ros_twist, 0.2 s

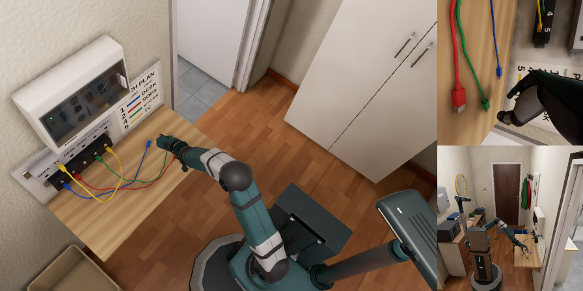R -107 -655 72, -63 -39 -67, 53 -85 0, 20, tips 15 22 124, 15 71 125, 7 44 74. Base. Camera 391 -100 1373, -42 -25 -87, -66 74 11

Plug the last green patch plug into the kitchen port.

twist: {linear: {x: 0.000, y: 0.001, z: -0.016}, angular: {x: 0.00, y: 0.00, z: 0.00}}
gripper: {position: 0.020}
thumb: {thumb_x: 0.000, thumb_y: 0.000, thumb_z: 0.000}
index: {index_x: 0.000, index_y: 0.000, index_z: 0.000}
middle: {middle_x: 0.000, middle_y: 0.000, middle_z: 0.000}
cmd_vel: {linear: {x: 0.000, y: 0.000}, angular: {z: 0.00}}
